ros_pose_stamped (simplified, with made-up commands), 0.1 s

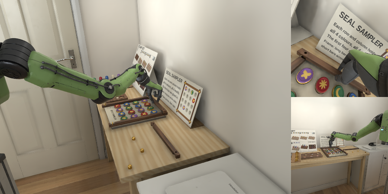R 572 -580 48, -1 0 -100, 35 -94 -1, 5, tips 15 32 124, 16 60 126, 6 45 63, -10 38 58. Base. Camera -587 -645 561, 92 10 -39, 8 -99 -7
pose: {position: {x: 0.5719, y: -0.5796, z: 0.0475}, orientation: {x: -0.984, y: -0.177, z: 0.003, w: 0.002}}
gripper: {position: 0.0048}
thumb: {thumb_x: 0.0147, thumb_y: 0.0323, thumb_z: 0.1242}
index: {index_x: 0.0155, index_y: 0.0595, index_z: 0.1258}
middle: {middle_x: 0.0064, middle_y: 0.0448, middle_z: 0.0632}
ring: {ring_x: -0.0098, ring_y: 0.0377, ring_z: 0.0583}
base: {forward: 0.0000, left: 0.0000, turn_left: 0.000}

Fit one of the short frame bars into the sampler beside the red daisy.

pose: {position: {x: 0.5720, y: -0.5798, z: 0.0421}, orientation: {x: -0.984, y: -0.177, z: 0.004, w: 0.001}}
gripper: {position: 0.0000}
thumb: {thumb_x: 0.0161, thumb_y: 0.0507, thumb_z: 0.1184}
index: {index_x: 0.0186, index_y: 0.0413, index_z: 0.1195}
ring: {ring_x: -0.0098, ring_y: 0.0376, ring_z: 0.0583}
